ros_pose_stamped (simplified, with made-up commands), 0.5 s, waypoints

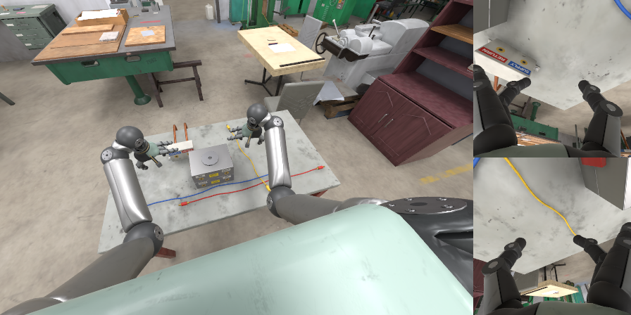R 631 -236 159, 28 -3 -96, 46 88 10, 79, tips 0 -54 145, 23 103 129, 0 43 144, -23 102 129. L 634 228 161, 28 4 -96, -46 88 -10, 79, tips 0 54 145, 23 -102 130, 0 -43 144, -23 -103 129. Base. Camera 126 -20 777, 55 -16 -82, -28 -96 0
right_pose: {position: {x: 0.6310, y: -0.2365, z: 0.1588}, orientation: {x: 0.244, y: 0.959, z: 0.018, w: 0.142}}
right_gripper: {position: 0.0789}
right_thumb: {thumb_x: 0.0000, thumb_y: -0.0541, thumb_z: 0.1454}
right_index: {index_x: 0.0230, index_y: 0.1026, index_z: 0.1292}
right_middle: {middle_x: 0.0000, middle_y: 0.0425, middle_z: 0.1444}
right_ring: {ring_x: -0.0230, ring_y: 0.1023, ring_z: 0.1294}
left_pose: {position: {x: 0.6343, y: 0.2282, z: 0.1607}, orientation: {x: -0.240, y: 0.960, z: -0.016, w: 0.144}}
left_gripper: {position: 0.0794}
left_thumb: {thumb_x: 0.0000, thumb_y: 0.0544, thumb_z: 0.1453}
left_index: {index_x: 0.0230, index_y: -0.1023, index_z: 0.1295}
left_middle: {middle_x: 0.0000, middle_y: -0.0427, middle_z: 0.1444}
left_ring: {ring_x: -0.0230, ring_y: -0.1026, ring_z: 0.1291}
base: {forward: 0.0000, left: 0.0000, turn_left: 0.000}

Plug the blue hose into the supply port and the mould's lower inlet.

right_pose: {position: {x: 0.5794, y: -0.2674, z: 0.1249}, orientation: {x: 0.411, y: 0.904, z: -0.016, w: 0.118}}
right_gripper: {position: 0.0445}
right_thumb: {thumb_x: 0.0000, thumb_y: -0.0380, thumb_z: 0.1346}
right_index: {index_x: 0.0230, index_y: 0.1030, index_z: 0.1291}
right_middle: {middle_x: 0.0000, middle_y: 0.0215, middle_z: 0.1304}
right_ring: {ring_x: -0.0230, ring_y: 0.1030, ring_z: 0.1294}
left_pose: {position: {x: 0.5807, y: 0.2892, z: 0.1268}, orientation: {x: -0.407, y: 0.906, z: 0.017, w: 0.119}}
left_gripper: {position: 0.0452}
left_thumb: {thumb_x: 0.0000, thumb_y: 0.0384, thumb_z: 0.1346}
left_index: {index_x: 0.0230, index_y: -0.1030, index_z: 0.1295}
left_middle: {middle_x: 0.0000, middle_y: -0.0217, middle_z: 0.1304}
left_ring: {ring_x: -0.0230, ring_y: -0.1025, ring_z: 0.1292}
base: {forward: -0.0002, left: 0.0000, turn_left: 0.000}
